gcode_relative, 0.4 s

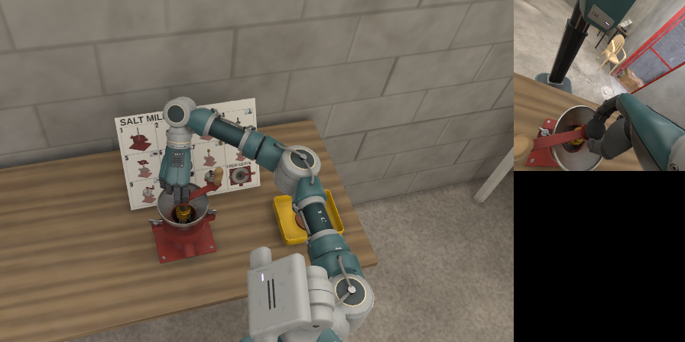R 568 -105 1011, 0 1 -100, -78 63 1, 35, tips 15 19 125, 24 69 126, 6 69 126, -10 40 66, -21 39 59. Base. Camera -87 302 2153, 42 -43 -80, -61 -78 10

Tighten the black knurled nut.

G91 G1 X0.4 Y-0.1 Z-0.2 A-0.2 B-0.2 C-7.3 S17.0
M100 (thumb) 0.8 16.7 -3.4
M100 (index) -0.8 -10.0 -2.4
M100 (middle) 0.0 -4.8 -2.2
M100 (ring) 0.1 0.1 -2.9
M100 (little) 0.1 -0.1 -3.2
